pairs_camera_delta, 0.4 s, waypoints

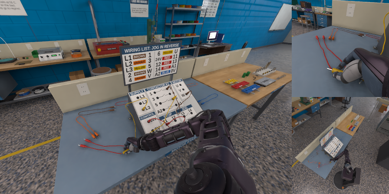R -112 299 600, -51 82 26, -54 -53 65, 1, tips 16 29 104, 13 48 106, 5 36 54, -8 34 49, -18 33 44. Base. Head -43 35. Camera 609, 0 -82 -58

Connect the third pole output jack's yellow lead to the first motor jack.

position x=+4 y=-87 z=-23 rotation rx=+13.0 ry=+7.1 rz=-0.6 grip=-1 thumb thumb_x=-2 thumb_y=+11 thumb_z=-3 index index_x=+2 index_y=-14 index_z=-5 middle middle_x=+0 middle_y=+1 middle_z=-2 ring ring_x=-1 ring_y=+2 ring_z=-2 little little_x=+0 little_y=+1 little_z=-1 | base forward=+0 left=+0 turn_left=+0.0 | head pan=+0.2 tilt=+0.0
